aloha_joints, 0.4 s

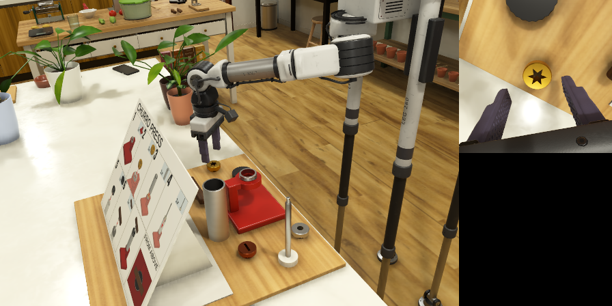R joints -64 106 97 104 75 79 3, 725 108 68, -1 -1 -100, 64 77 -2, 62. Torso joints 676. Base. Camera 912 1082 648, -21 -83 -51, -96 28 -7
[-1.122, 1.843, 1.698, 1.809, 1.316, 1.387, 0.047, 0.56, 0.676, 0.000, 0.000, 0.000]

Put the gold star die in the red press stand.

[-1.120, 1.839, 1.704, 1.807, 1.319, 1.382, 0.030, 0.56, 0.676, 0.000, 0.000, 0.000]
